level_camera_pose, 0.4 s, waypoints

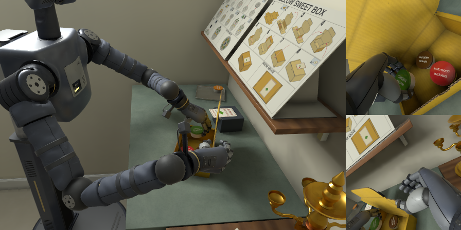R 149 493 633, 18 31 93, 98 1 -19, 24, tips 15 27 125, 21 66 125, 4 66 125, -12 67 121, -28 69 109. L 125 638 895, 13 97 23, -95 5 32, 46, tips 15 -15 124, 21 -75 125, 4 -77 125, -12 -73 121, -27 -72 109. Base. Camera 717, 2 53 85, 100 -4 0
R537623408518531593598501481024t500500500i500500500m500500500r500500500l500500500 L531659474513597523405505532046t500500500i500500500m500500500r500500500l500500500 B500500500

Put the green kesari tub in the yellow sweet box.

R537623408517531593598501481024i500501500 L531669474513597522406505533032t499489499i500505499m500504499r500502500
